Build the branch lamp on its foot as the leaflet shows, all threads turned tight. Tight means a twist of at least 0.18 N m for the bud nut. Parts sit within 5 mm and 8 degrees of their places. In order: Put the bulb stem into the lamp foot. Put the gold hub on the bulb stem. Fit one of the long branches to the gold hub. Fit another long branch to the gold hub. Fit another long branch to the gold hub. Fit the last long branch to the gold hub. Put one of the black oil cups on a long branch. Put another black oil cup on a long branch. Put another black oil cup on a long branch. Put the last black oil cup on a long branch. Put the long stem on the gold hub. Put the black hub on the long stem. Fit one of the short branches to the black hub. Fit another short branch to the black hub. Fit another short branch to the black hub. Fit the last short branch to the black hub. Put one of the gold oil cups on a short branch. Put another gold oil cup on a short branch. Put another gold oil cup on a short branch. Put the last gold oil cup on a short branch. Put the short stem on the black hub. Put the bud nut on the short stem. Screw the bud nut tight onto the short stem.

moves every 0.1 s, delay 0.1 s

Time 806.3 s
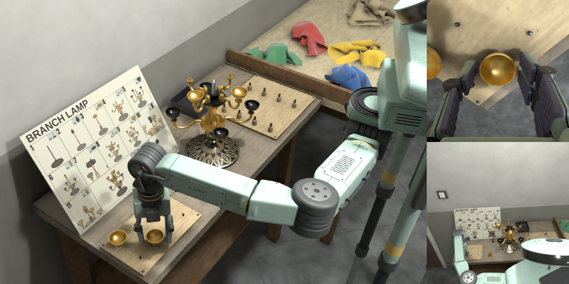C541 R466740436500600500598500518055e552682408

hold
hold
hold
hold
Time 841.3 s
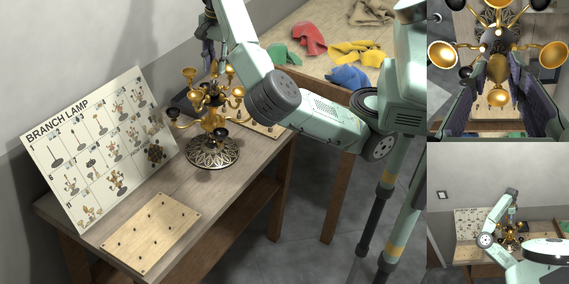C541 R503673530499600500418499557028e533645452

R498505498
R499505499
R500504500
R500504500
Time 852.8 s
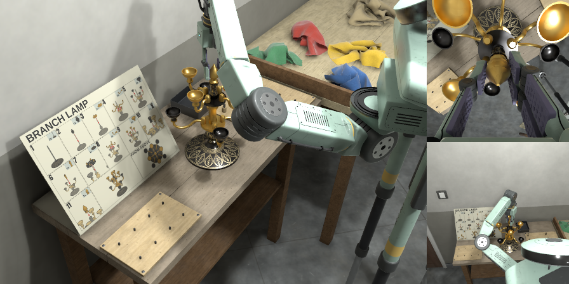C541 R502677529500600501597500525028e527656451

R501500501500519500500
R501500501500529500500
R501500501500543500500e499501501
R502500501500552500500e501497500
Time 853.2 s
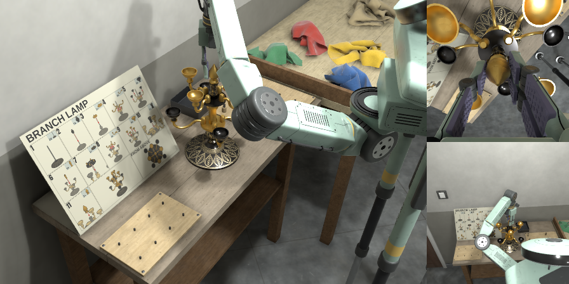C541 R502677529500600500598500483028e527656452

R502500501500554501500e501497500
R502500501500554501500e499501501
R502500501500554500500e500501500
R502500501500543500500
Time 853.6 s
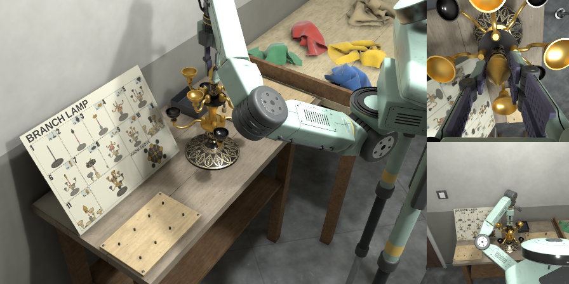C541 R502678529500600500559500419028e527655452

R502500501500529500500e500499500
R502500501500520500500e504493498
R502500501500518500500
R502500501500519500500
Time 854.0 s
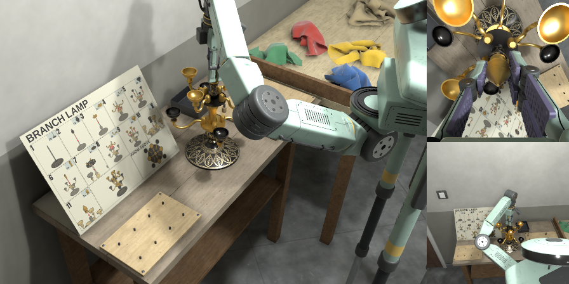C541 R502678529499600500531500405028e527655451

R502500501500519499500
R502500501500529499500e501499500
R502500501500544500500e502498499
R502500501500551500500e502496500
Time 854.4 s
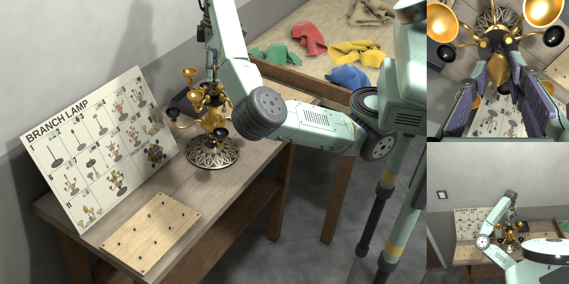C541 R502678529499600500494500400028e527656452

R502500501499553500500
R502500500499549500500e494509504
R501500500499542500500e495508503
R501500500500527500500
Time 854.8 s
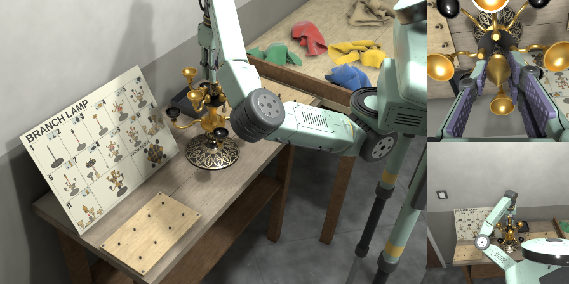C541 R502678529499600500425500434028e525658452

R501500500500511500500
hold
hold
R501500500500500500510
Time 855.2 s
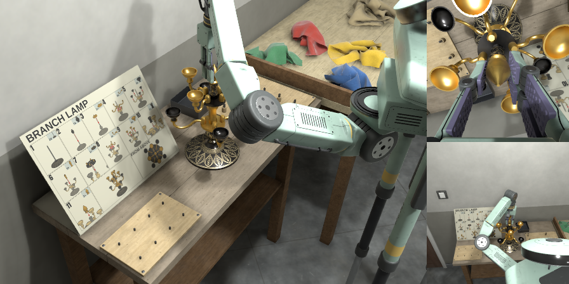C541 R502678529499600501419500441028e525659452

R501500500500500500507
hold
hold
R500500500500494500500
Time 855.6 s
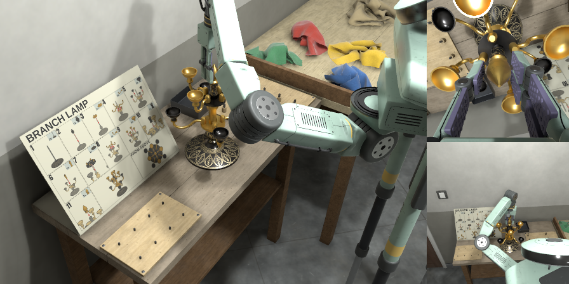C541 R502678529499600501419500441035e525659452

R500500500500479500500
R500500500500464499500
R500500500500452499500e512480496
R500500500500446500500
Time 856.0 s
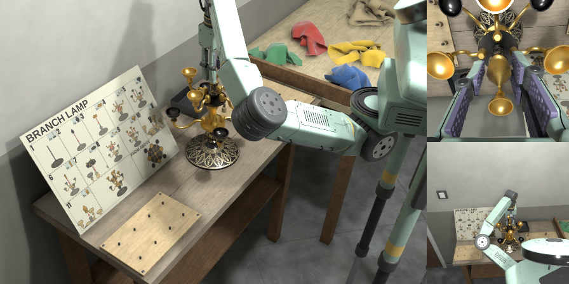C541 R502678529500600500446500416035e526656452

R500499500500444500500
R500500500501443500500e511485497
R500500500501444500500e507491498
R500500500500444500500e501499499
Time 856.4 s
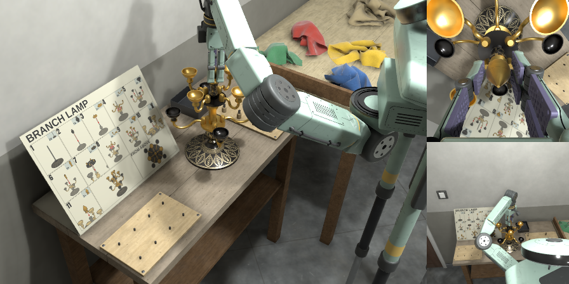C541 R502678529500600500524500403035e532647450

R500500500500443500500e498503500
R500500500501443500500e500500500
R500500500501443500500e500501500
R500500500500443500500e501498500
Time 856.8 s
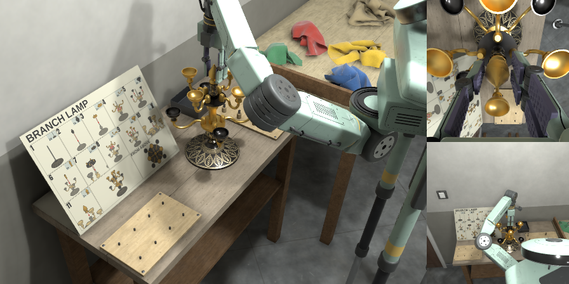C541 R502678529500600500588500452035e532647450

R500500500500443500500e500499500
R500500500500444500500e498503500
R500500500501443500500e500501500
R500500500501443500500e501499500
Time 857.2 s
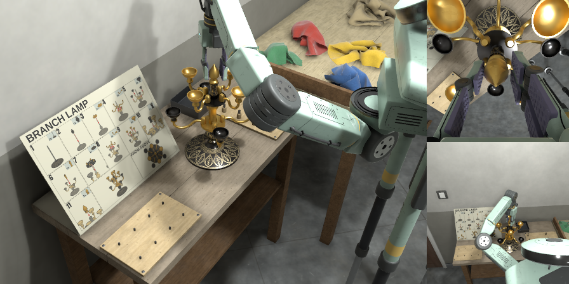C541 R503678529500600500595500531035e532647450

R500500500500442500500e500499500
R500500500500443500500e499500500
R500500500500443500500e499501500
R500500500501443500500e500501500
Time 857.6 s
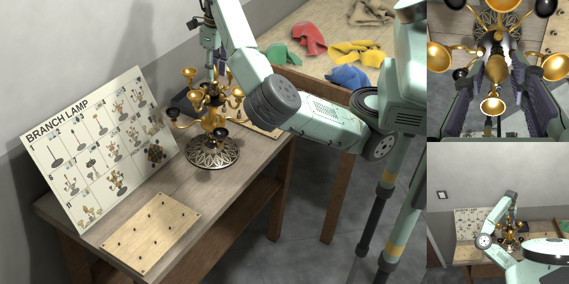C541 R502678530499600500540500592035e532647450

R500500500501444500500e502498500
R500500500500443500500e501499500
R500500500500444499500e498502501
R500500500501444499500e500500500
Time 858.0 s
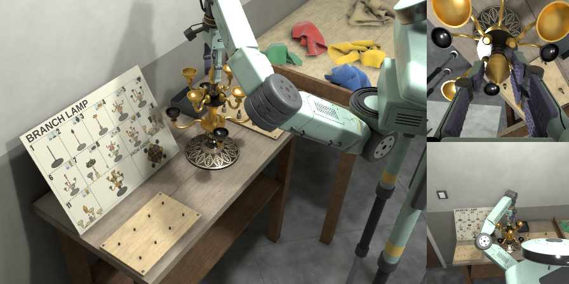C541 R503678529499600500460500592035e533647450

R500500500500443500500e500500500
R500500500500447500500e503496500
R500500500500452500500
R500500500500463500500
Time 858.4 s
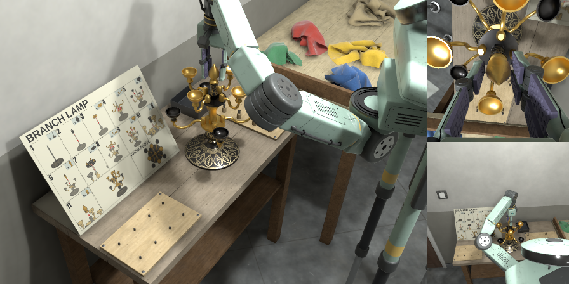C541 R502678530499600500407499536035e533646450

R500499500500480500500
R500500500
hold
R500500500500500500488
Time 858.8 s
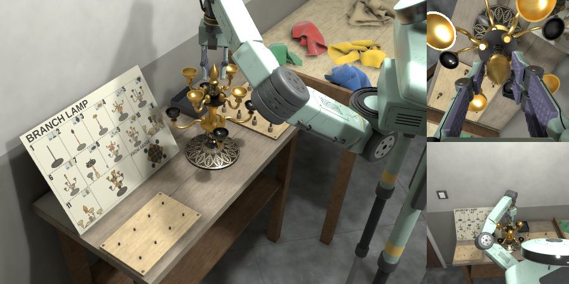C541 R502678529499600500401499511035e536642450

hold
hold
hold
hold
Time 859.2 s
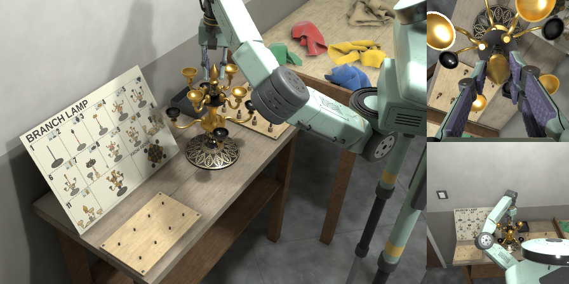C541 R502677529499600500401499511028e536642450

hold
R501500500500506500500
R501500500500520500500
R501500500500534500500e487517500
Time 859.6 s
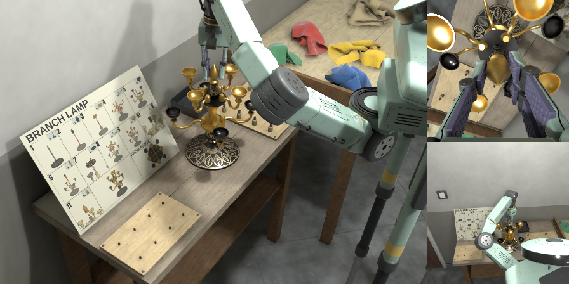C541 R502678529499600500403499523028e535644450

R501500500500545500500
R501500500500552500500
R500500500500553500500
R500500500500553500500
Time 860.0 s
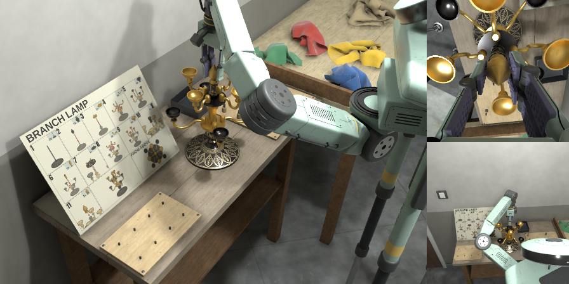C541 R502678529499600500433499574028e530650450

R500500501500553500500e493511503
R500500501500553500500e497505502
R500500501500553500500e500499501
R500500501499554500500e499501501
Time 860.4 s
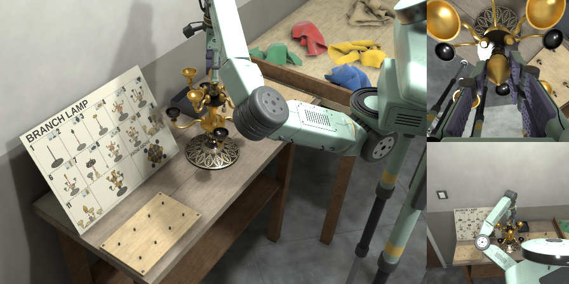C541 R502678529500600501504499600028e527655451

R500500501499553500500e499500501
R500500501500554500500e501498500
R501500501500552500500e500499501
R501500502500553500500e500500501
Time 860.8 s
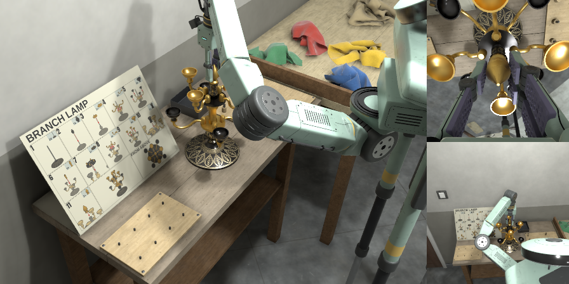C541 R502678529500600500573500569028e527655451

R501500502500553500500e499501501
R501500502500554500500e501497501
R501500502500554501500e499501501
R502500502500554501500e500499501
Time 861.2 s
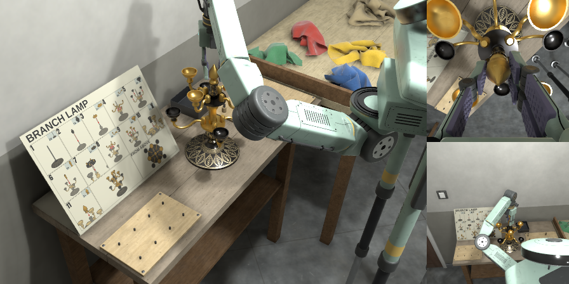C541 R502678529500600500599500489028e527655451

R502500502500553500500e500500500
R502500501500554500500e501498500
R502500501500554500500e499502501
R502500501500554500500e500500500
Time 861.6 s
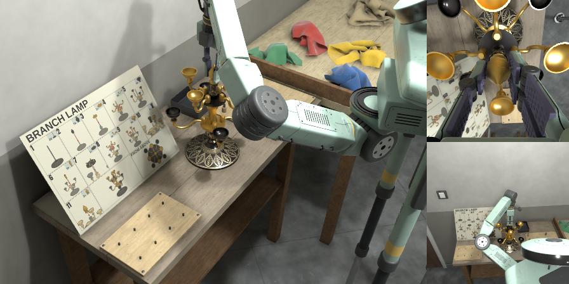C541 R502678529500600500570500429028e527655451

R502500501500552500500e501497500
R502500501500553500500e500499500
R502500501500553500500e500500500
R502500501499553500500e499501501
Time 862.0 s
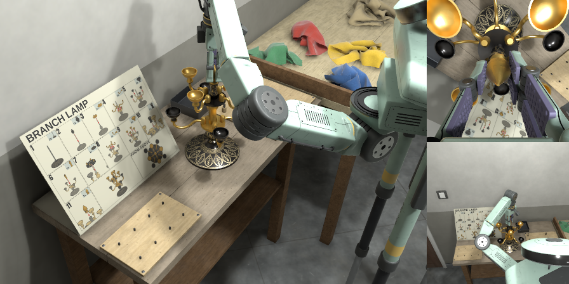C541 R502678529499600500501500400028e527655451

R502500500499554500500e501498500
R502500500499551500500e499501501
R502500500499545500500
R502500500499534500500
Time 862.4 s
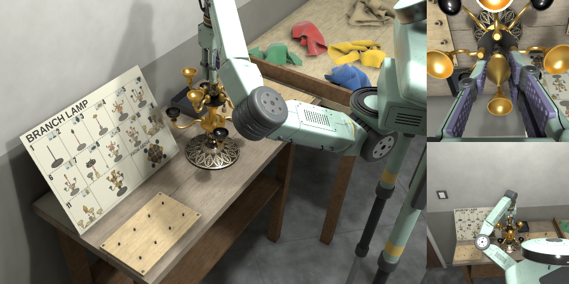C541 R502678529499600500433500426028e527655451

R501500500500518500500
R501500500500505500500
hold
hold
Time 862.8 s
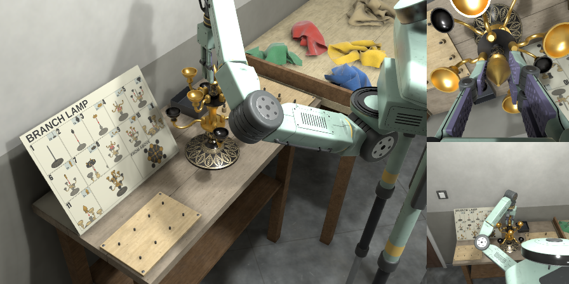C541 R502678529499600501418499443028e525659452

R501500500500500499510
R501500500500500499507
hold
hold
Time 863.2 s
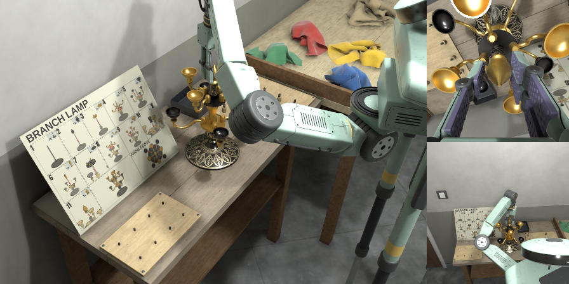C541 R502678529500600501417500444035e525659452

R500500500499494500500
R500500500500480500500
R500500500500466500500
R500500500500455500500e513481494
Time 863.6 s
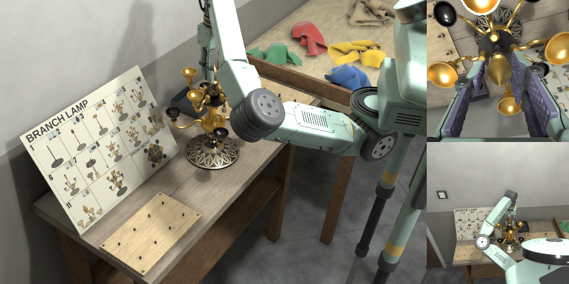C541 R502678529500600500430500429035e525657452

R500500500500450500500
R500500500501448500500
R500500500501447500500
R500500500500448500500e506491498
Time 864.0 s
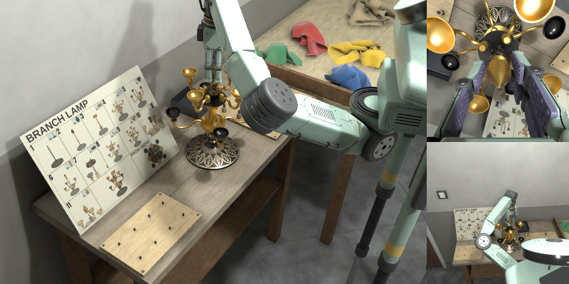C541 R502678529500600500505500400035e532647450

R500499500500448500500e500499500
R500500500501447500500e500500500
R500500500501446500500e500501500
R500500500500447500500e501499500
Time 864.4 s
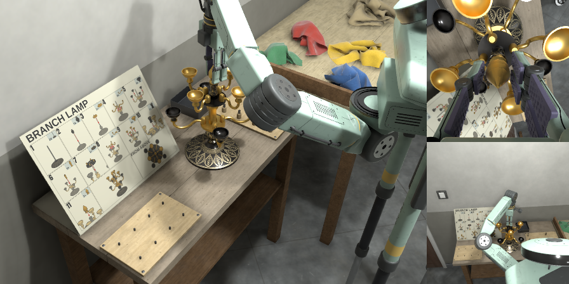C541 R502678529500600500566500425035e533647450

R500500500500447500500e500500500
R500500500500447500500e499501500
R500500500501446500500e501500499
R500500500501448500500e499501500
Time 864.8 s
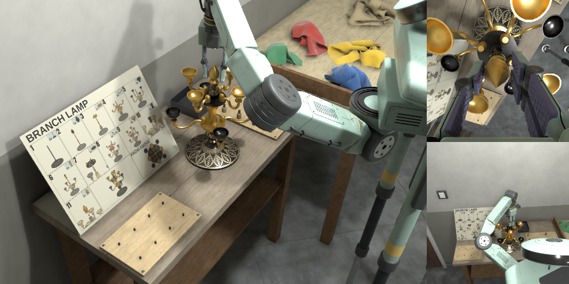C541 R503678530500600500600500492035e533647450

R500500499500447500500e500499500
R500500500500447500500e500500500
R500500500500447500500e500501500
R500500500501447500500e501499500
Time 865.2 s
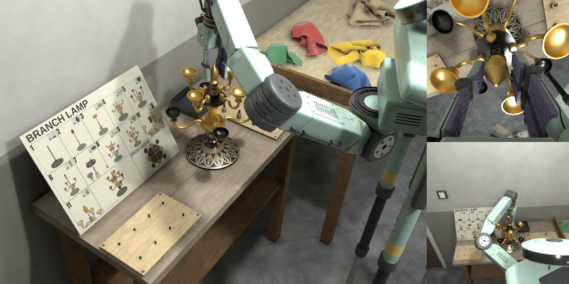C541 R503678529499600500577500564035e533647450

R500500500501447500500e499501500
R500500500500447499500e500499500
R500500500500447499500e500499501
R500500500500446500500e500500500
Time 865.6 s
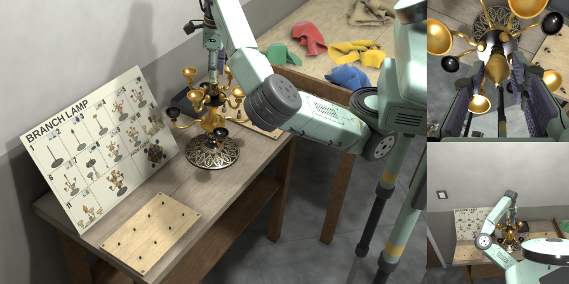C541 R502678530500600500501500600035e533646450

R500500500500446500500e501499500
R500500500500446500500e499501500
R500500500500446500500e501499500
R500500500501447500500e500500500
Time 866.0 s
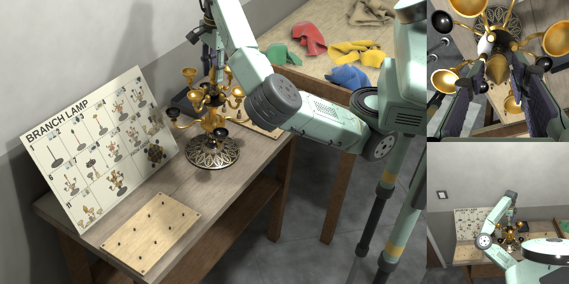C541 R503678530500600500431500572035e533647450

R500500500500449500500
R500500500500455500500e508489500
R500500500500466500500e504495500
R500500500501482500500
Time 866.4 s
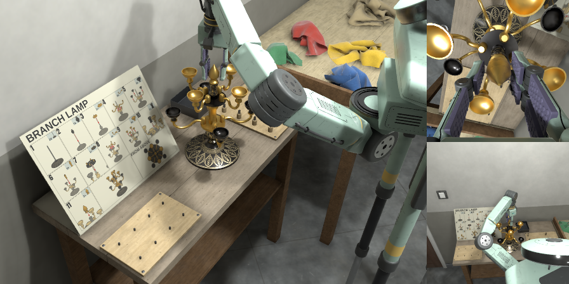C541 R503678529499600500401499516035e535644449

hold
R500500500500500500500
R500500500500501500488
R500500500
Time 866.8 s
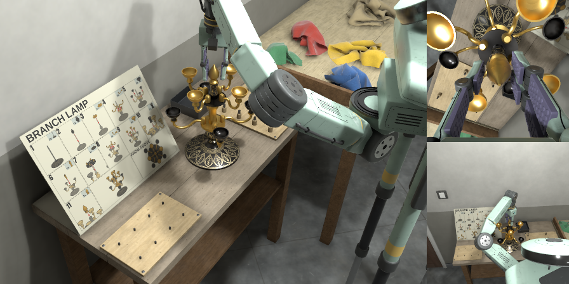C541 R502678530499600501401499511035e535644449

hold
hold
hold
hold
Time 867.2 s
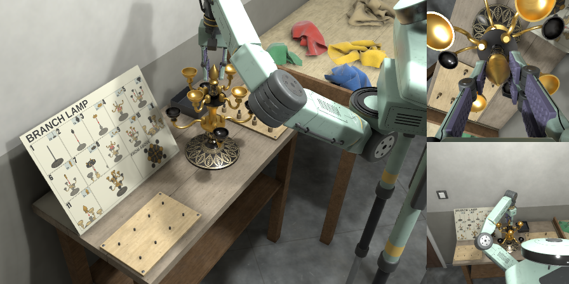C541 R502678530499600501401499511028e535644449

R501500500499506500494
R501500500499519500500
R501500500500534500500
R501500500500545500500e485520502
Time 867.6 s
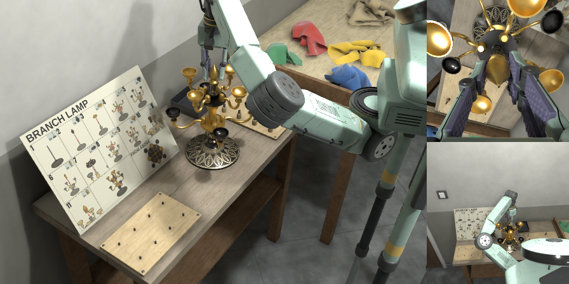C541 R502678530499600500407499537028e533647450

R501500500500551500500
R501500500500553500500
R501500500500554500500
R500500500500553500500e495508503
